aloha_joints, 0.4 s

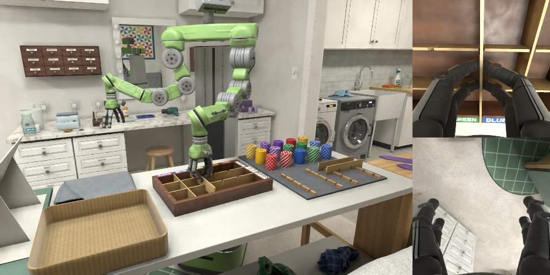R joints 75 -27 82 60 115 154 39, 180 -560 172, 0 0 -100, 100 2 0, 126, tips 18 -74 147, 18 74 147, -18 74 147, -18 -74 147. L joints -10 10 53 30 141 115 -75, 578 116 66, 0 2 -100, 68 -73 -1, 0, tips 19 7 147, 18 -7 147, -18 -7 146, -18 7 146. Torso joints 758. Base. Camera 1583 441 535, -92 -28 -27, -28 96 -1
[-0.172, 0.175, 0.929, 0.530, 2.459, 2.000, -1.316, 0.00, 0.019, 0.007, 0.147, 0.018, -0.007, 0.147, -0.018, -0.007, 0.146, -0.018, 0.007, 0.146, 1.307, -0.469, 1.434, 1.042, 2.012, 2.679, 0.689, 1.00, 0.018, -0.074, 0.147, 0.018, 0.074, 0.147, -0.018, 0.074, 0.147, -0.018, -0.074, 0.147, 0.758, 0.000, 0.000, 0.000]

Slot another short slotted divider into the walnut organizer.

[-0.169, 0.197, 0.861, 0.528, 2.499, 1.938, -1.284, 0.00, 0.018, -0.013, 0.137, 0.018, 0.020, 0.131, -0.018, 0.017, 0.132, -0.018, -0.016, 0.132, 1.307, -0.468, 1.433, 1.041, 2.012, 2.679, 0.689, 1.00, 0.018, -0.074, 0.147, 0.018, 0.074, 0.147, -0.018, 0.074, 0.147, -0.018, -0.074, 0.147, 0.758, 0.000, 0.000, 0.000]
